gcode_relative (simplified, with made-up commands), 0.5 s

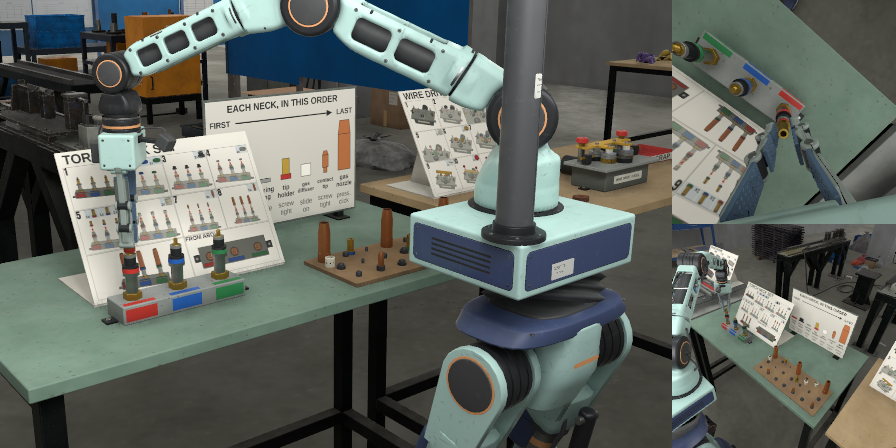R 528 432 156, 0 0 -100, -79 62 0, 21. Base. Camera -822 1045 586, 75 -60 -28, -62 -78 0

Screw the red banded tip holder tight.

G91 G1 X0.8 Y-0.8 Z-0.4 A-0.1 B0.0 C55.4 S21.3
